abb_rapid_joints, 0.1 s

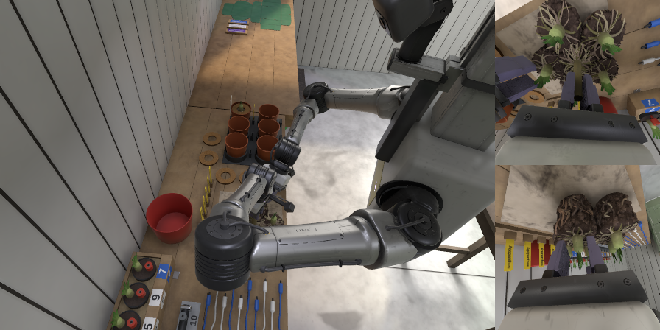R joints 62 25 -91 118 49 -56 20, 386 64 108, 14 58 -80, -97 24 0, 32. L joints 101 39 -124 127 80 -64 79, 383 160 144, 0 0 -100, 17 99 0, 13. Torso joints 509. Base. Camera 243 640 956, 23 -61 -76, -91 -41 6
T_ROB_R: MoveAbsJ [61.6,24.7,-90.8,117.5,49.1,-55.5,20.3], vmax, fine, tool0;
T_ROB_R: g_MoveTo 32.0;
T_ROB_L: MoveAbsJ [100.6,38.8,-123.6,127.5,80.0,-63.7,78.9], vmax, fine, tool0;
T_ROB_L: g_MoveTo 13.1;
Set_torso [508.9];
Set_base [0.0,0.0,0.0];

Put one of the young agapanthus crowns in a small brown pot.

T_ROB_R: MoveAbsJ [60.9,21.9,-91.1,114.1,48.5,-55.0,19.9], vmax, fine, tool0;
T_ROB_L: MoveAbsJ [101.1,39.0,-123.4,127.6,80.7,-64.0,78.6], vmax, fine, tool0;
T_ROB_L: g_MoveTo 0.0;
Set_base [0.0,0.1,0.0];
